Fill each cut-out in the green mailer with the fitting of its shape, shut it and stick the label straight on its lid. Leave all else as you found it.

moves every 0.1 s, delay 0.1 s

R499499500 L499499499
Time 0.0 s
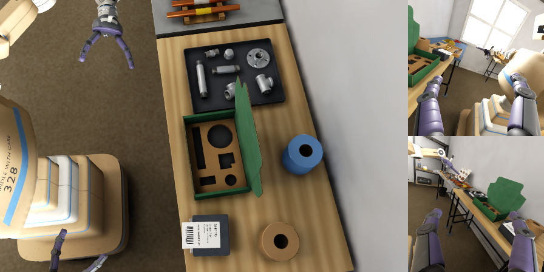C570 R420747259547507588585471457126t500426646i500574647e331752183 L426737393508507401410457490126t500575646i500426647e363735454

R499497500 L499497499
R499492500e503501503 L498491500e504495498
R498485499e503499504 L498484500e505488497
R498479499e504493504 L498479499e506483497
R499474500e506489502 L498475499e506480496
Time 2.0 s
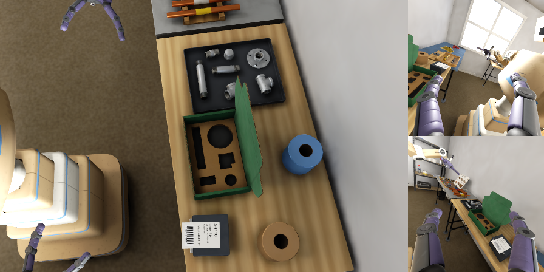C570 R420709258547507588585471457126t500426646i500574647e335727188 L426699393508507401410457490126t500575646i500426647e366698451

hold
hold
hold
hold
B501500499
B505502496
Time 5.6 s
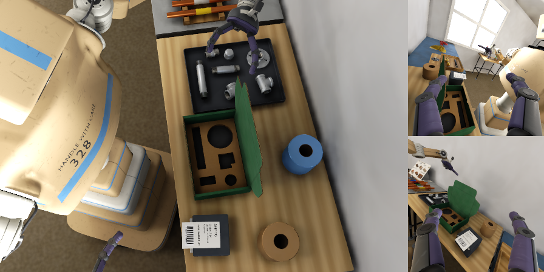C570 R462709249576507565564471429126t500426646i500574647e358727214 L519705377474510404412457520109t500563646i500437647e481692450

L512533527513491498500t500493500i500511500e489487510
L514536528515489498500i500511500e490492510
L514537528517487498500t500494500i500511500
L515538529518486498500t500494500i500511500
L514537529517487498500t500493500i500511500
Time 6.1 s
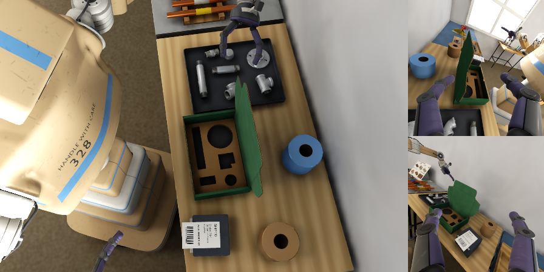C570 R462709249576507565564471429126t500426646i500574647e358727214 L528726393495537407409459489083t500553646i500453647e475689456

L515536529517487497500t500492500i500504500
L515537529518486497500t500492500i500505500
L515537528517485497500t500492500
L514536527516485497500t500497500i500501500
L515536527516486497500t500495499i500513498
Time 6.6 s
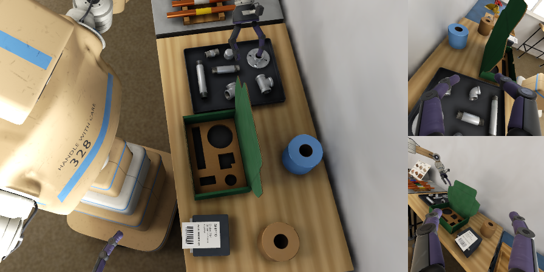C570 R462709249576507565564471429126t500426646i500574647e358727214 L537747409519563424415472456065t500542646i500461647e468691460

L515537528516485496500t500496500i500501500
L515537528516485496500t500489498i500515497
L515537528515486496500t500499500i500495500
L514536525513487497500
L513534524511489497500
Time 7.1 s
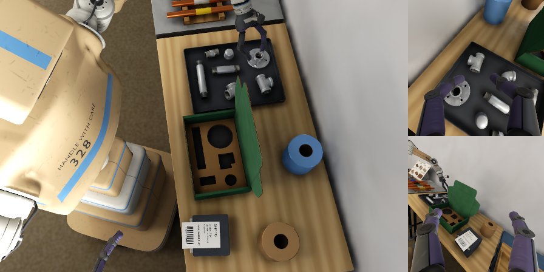C570 R462709249576507565564471429126t500426646i500574647e358727214 L547768424539578451429492430055t500537646i500466646e466695461

L512530522509492497500i500496501
L510524518506495498500
L506517511
L503509506
hold
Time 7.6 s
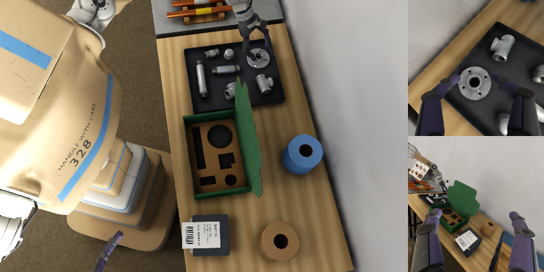C570 R462709249576507565564471429126t500426646i500574647e358727214 L552780433544581461434500425060t500539646i500462647e469700458

hold
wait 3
L499497499
hold
L498497500
hold
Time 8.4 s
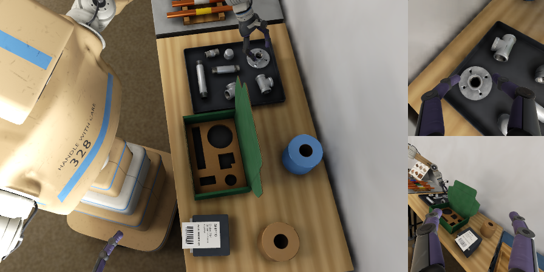C570 R462709249576507565564471429126t500426646i500574647e358727214 L552780433544581462434500425060t500539646i500462647e469700458

hold
hold
L499508502t500495500i500505500
L499518504
L499520504t500495500i500505500
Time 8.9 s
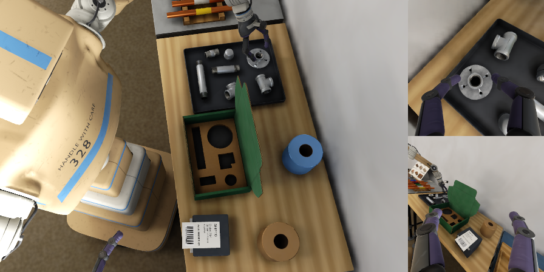C570 R462709249576507565564471429126t500426646i500574647e358727214 L552784434544581461434500425054t500535646i500465647e470702457

L498517502t500495500i500505500
L499509500t500495500i500505500
L499502500t500495500i500505500
Lt500495500i500506500
Lt500495500i500506500
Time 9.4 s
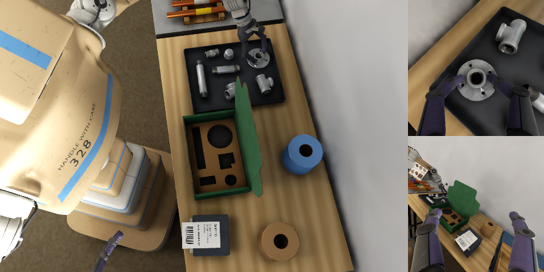C570 R462709249576507565564471429126t500426646i500574647e358727214 L551789435544581461434500425040t500528646i500471647e471705456

Lt500495500i500506500
Lt500495500i500506500
Lt500499499i500502499
Lt500493498i500511497
Lt500487495i500520492
L499496499t500483494i500525490
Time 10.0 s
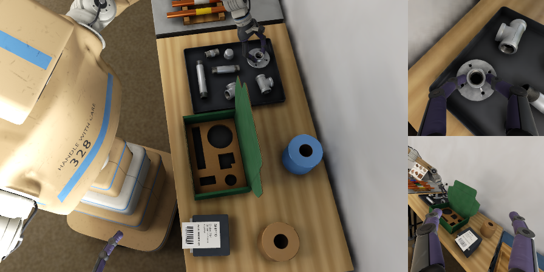C570 R462709249576507565564471429126t500426646i500574647e358727214 L551789435544581462434500425032t500525646i500476647e471705456

L499487499
L499475500t500483494
L499461500
L496452497500502500500e492477510
L485455486500505500500e488476513
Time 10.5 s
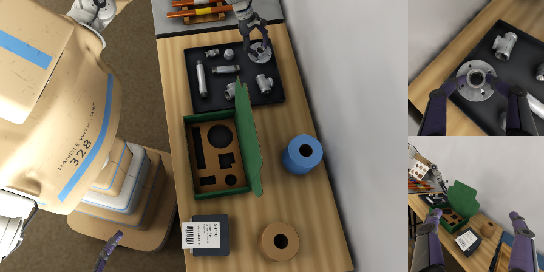C570 R462709250576507565564471429126t500426646i500574647e358727214 L551775434544581461434500425031t500524646i500477646e468697460

L473465474500507501500
L464479465500508501500
L461491461500508501500
L458496459500509500500
L459497459500509500500
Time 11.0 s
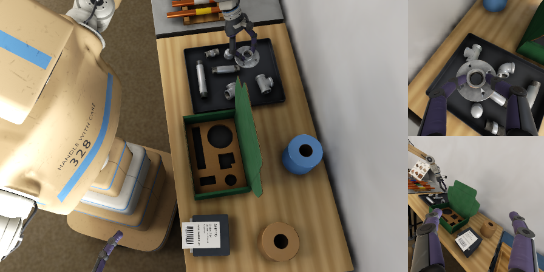C570 R462709249576507565564471429126t500426646i500574647e358727214 L533765416538582457424501435030t500524646i500477646e458690466

L459498459500509501500
L460499460499508501500
L462499457499508500500
L468498456499508500500
L479498463499507500500
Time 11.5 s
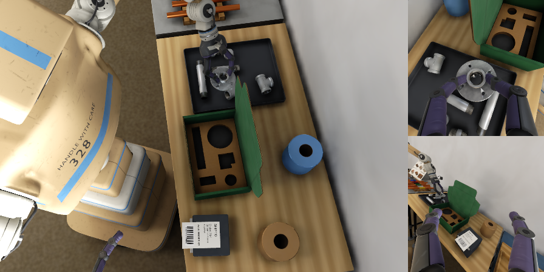C570 R462709249576507565564471429126t500426646i500574647e358727214 L513765393531582452415501447030t500524646i500477646e457690466

L491498473499505500500
L495498478500504501500
L496498479500504501500
L496498479500503500500e513518490
L499498477499503499500e510534487
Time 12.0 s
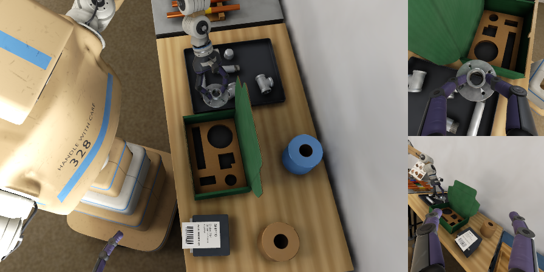C570 R462709249576507565564471429126t500426646i500574647e358727214 L510765380527582449411500454030t500524646i500477646e464696462

L502499477499503500500e510544482
L504499476499503500500e513543476
L505498476500503500500e515534475
L506500469500504499500
L511504458499506499500
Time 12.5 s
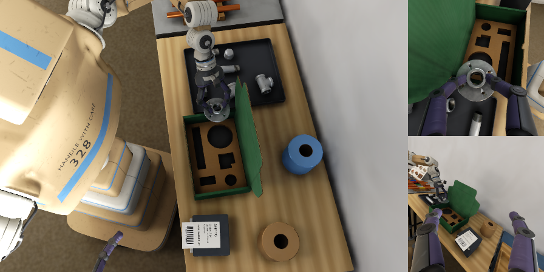C570 R462709249576507565564471429126t500426646i500574647e358727214 L512766366523581447409500460030t500524646i500477646e472716450

L511515458499507499500
L506530472500505499500
L501538488500503499500
L499531499
L499521502
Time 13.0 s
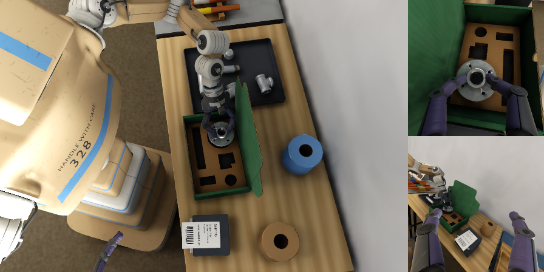C570 R462709249576507565564471429126t500426646i500574647e358727214 L515781353519581444405500467030t500524646i500477646e474727438

L500509502
L500501501500500500500
hold
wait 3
L499498502
hold
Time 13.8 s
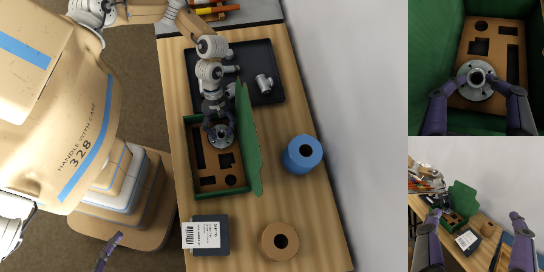C570 R462709249576507565564471429126t500426646i500574647e358727214 L515784353519581445406500467030t500524646i500477646e474728438

hold
hold
L498501502
L497503503499500500500
L498503503
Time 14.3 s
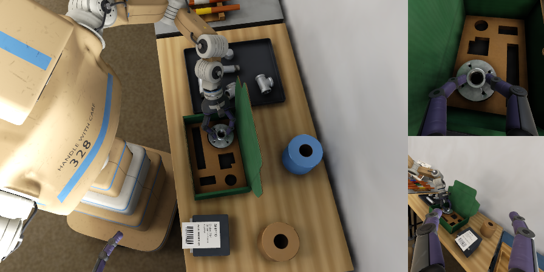C570 R462709249576507565564471429126t500426646i500574647e358727214 L515784354519581444405500467030t500524646i500477646e473728439

L499502502
L499503501
L499505500
L499506500
L499505501
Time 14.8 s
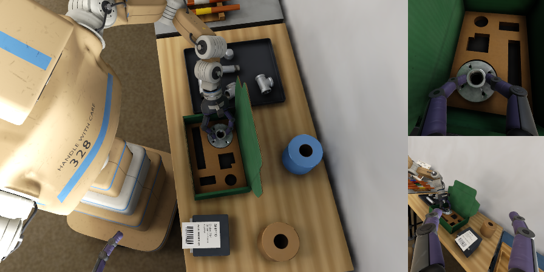C570 R462709249576507565564471429126t500426646i500574647e358727214 L515787354519580444405500467030t500524646i500477646e472730439

L498504502
L499500501
hold
hold
L499499500t500491498i500512497
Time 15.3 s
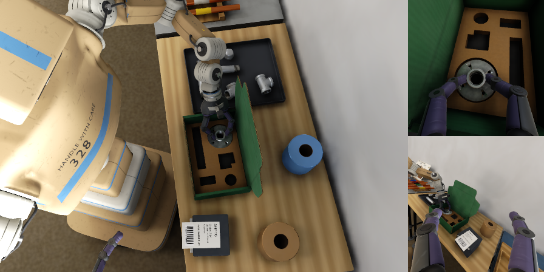C570 R462709249576507565564471429126t500426646i500574647e358727214 L514789354519581444406500467030t500524646i500477646e471730439

Lt500499500i500501500
Lt500502500i500498500
Lt500504500i500496500
Lt500508500i500492500
Lt500508500i500492500
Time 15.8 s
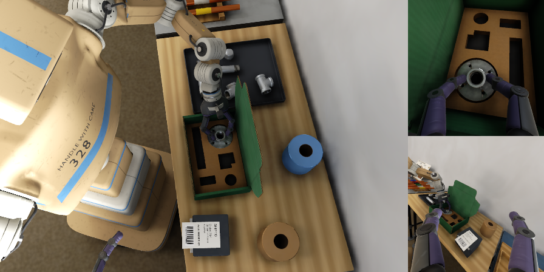C570 R462709249576507565564471429126t500426646i500574647e358727214 L514789354519580444406500467040t500529646i500472647e471730439

Lt500505500
Lt500501500i500498500
hold
hold
L500491501
L500477501
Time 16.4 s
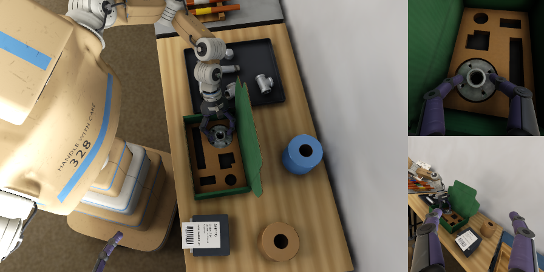C570 R462709249576507565564471429126t500426646i500574647e358727214 L515787354519580444406500467049t500533646i500467647e471730439

L496467512
L489463533501502501500
L484463550502503501500
L482463557503504501500
L481464557504505501500
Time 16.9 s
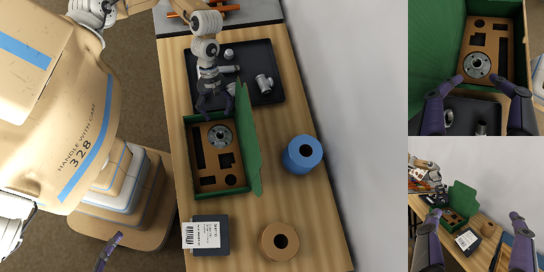C570 R462709249576507565564471429126t500426646i500574647e358727214 L509769372517582446405500470049t500533646i500467647e467714454

L482464557504505501500
L482465557503505502500
L482466558503506502500
L484483552503506501500
L487511543504506501500
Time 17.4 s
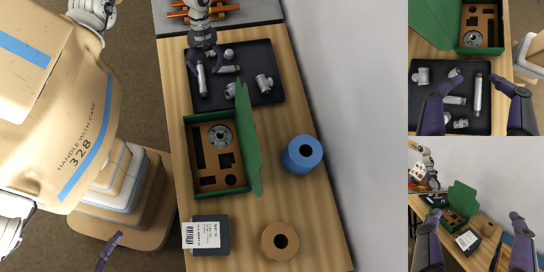C570 R462709249576507565564471429126t500426646i500574647e358727214 L500754402511586450402501479049t500533646i500467647e450676468

L492538528503505501500
L497554513503504501500
L499553504
L498540501501501500500
L498524500
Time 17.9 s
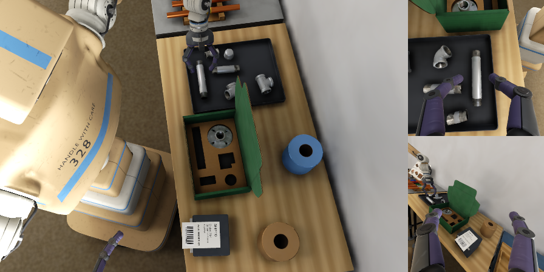C570 R462709249576507565564471429126t500426646i500574647e358727214 L498778410506588453401499485049t500533646i500467647e453688468

L498509499
hold
hold
hold
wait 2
L500498499
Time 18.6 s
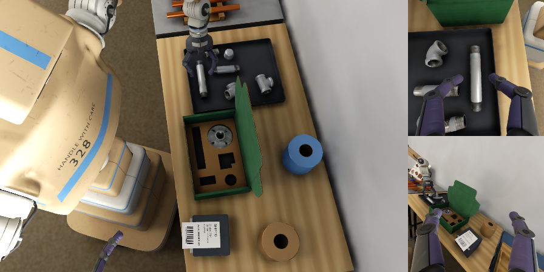C570 R462709249576507565564471429126t500426646i500574647e358727214 L498780410507588453401500485049t500533646i500467647e453690468

hold
hold
hold
L499504500497501499500t500495500i500505500
L500509500493501499500
L500513501491500499500t500495500i500505500
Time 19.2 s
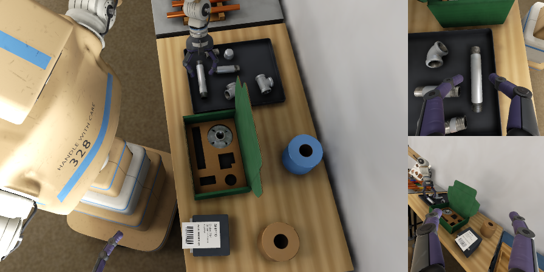C570 R462709249576507565564471429126t500426646i500574647e358727214 L498782410507587450401500486045t500531646i500469647e453691468

L499515501492500498500t500495500i500505500
L499516501495501499500t500495500i500505500
L499515500t500495500i500505500
L499509500t500495500i500505500
L499502500500499499500t500495500i500505500
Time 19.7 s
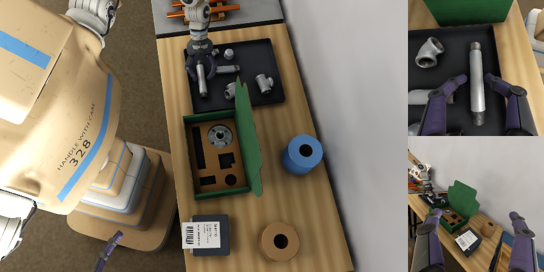C570 R462709249576507565564471429126t500426646i500574647e358727214 L498790410507581442401500487030t500523646i500477647e453697467

Lt500495500i500505500
L499498500500500500500t500501500i500505500
Lt500495499i500507498
Lt500484493i500523490
Lt500472487i500535481
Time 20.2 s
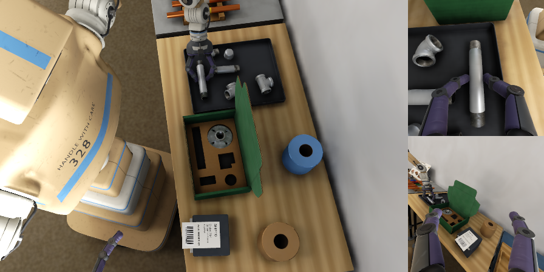C570 R462709249576507565564471429126t500426646i500574647e358727214 L498790410508581442401500487022t500520646i500481647e453697467

L499497500t500471484i500539476
L499487500t500471485i500540476
L499476498
L499468487499500502500
L499463474499500504500
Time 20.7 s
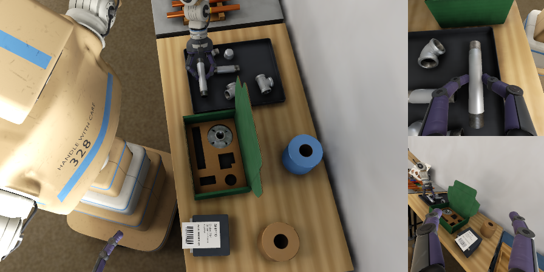C570 R462709249576507565564471429126t500426646i500574647e358727214 L498784409508581442401500487019t500517645i500482646e453691468

L499468460499499507500
L499475450498499509500
L499480445497500510500
L499481444498500510500e532540474
L499481443498500510500e537534467
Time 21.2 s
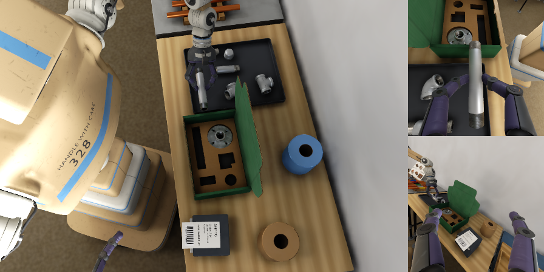C570 R462709249576507565564471429126t500426646i500574647e358727214 L498770384496579439402484486019t500517645i500482646e463706460

L499481444498500510500e539523464
L498481443498499510500e540510463
L498485443499499510500e539503461
L498498447499500509500e532508458
L499513454499500507500
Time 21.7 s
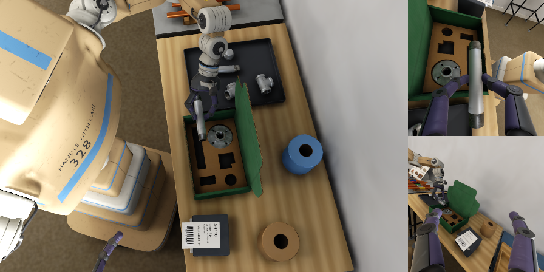C570 R462709249576507565564471429126t500426646i500574647e358727214 L497762354482576438407466485019t500517645i500482646e482714440

L499531472499500504500
L499544491
L499540501499499500500
L499529503
L499513502
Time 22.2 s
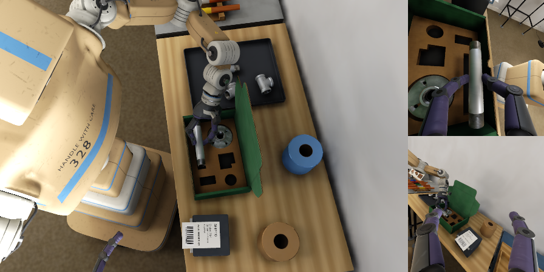C570 R462709249576507565564471429126t500426646i500574647e358727214 L497780343477574437409460486019t500517645i500482646e482723431

hold
hold
hold
hold
hold
hold
